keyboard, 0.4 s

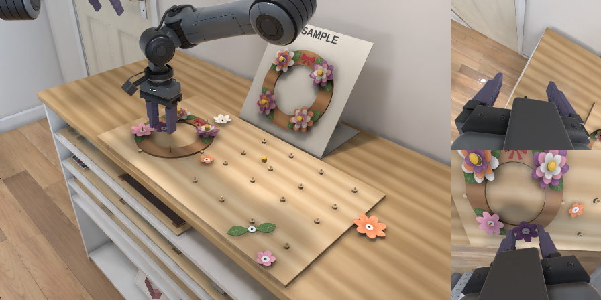R -160 533 884, -2 100 -2, 85 1 -53, 47. L -409 390 1436, 22 89 39, 87 0 -49, 94. Base. Camera 612, 0 57 82, 100 0 0

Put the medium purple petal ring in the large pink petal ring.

R> a55 f7 w49 e12 x2
